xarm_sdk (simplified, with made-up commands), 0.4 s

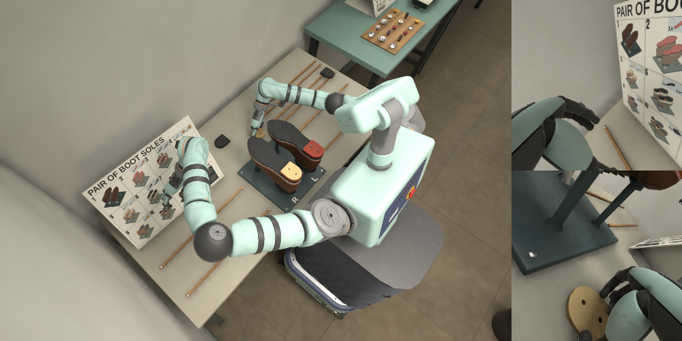R 579 -42 3, 1 0 -100, -24 97 0, 30, tips 13 10 91, 13 69 92, 5 36 60. L 509 422 215, 3 -1 -100, 0 -100 1, 67, tips 13 0 105, 17 -79 105, 4 -79 106. Base. Camera 38 562 1158, 32 -35 -88, -74 -67 -1
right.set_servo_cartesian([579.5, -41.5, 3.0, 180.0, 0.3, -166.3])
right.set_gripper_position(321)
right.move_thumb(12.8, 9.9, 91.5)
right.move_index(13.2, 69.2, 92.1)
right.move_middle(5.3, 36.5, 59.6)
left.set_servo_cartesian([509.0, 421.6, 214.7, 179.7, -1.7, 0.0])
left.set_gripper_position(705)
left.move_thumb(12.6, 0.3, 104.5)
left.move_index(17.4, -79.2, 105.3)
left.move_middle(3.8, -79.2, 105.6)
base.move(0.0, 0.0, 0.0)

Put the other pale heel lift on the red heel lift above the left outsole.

right.set_servo_cartesian([578.7, -41.0, 6.3, 180.0, 0.3, -166.3])
right.set_gripper_position(159)
right.move_thumb(13.1, 19.2, 89.4)
right.move_index(13.7, 60.5, 89.1)
right.move_middle(5.3, 36.5, 58.8)
left.set_servo_cartesian([509.1, 421.8, 214.6, 179.7, -1.6, 0.0])
left.set_gripper_position(704)
left.move_thumb(13.2, 0.2, 104.5)
left.move_index(17.3, -79.6, 105.2)
left.move_middle(3.9, -79.2, 105.6)
base.move(0.2, 0.1, 0.0)
